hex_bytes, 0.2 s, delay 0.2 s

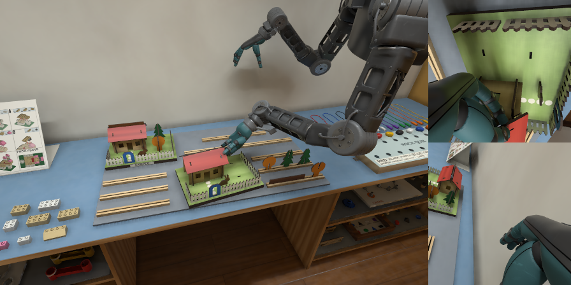R 160 348 1155, 0 100 0, -96 0 26, 96, tips 15 -12 123, 21 106 124, 4 106 125, -13 107 122. L 42 567 757, -70 12 -70, 26 -87 -42, 0, tips 17 -41 123, 22 -55 122, 4 -54 120, -10 -40 67. Base. Camera 705, 0 57 82, 100 0 0

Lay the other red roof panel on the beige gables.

80080080080080080000080080080080080080080080080080080080080C8007E780781180FFEE800800800800800800800800800800800800800800800
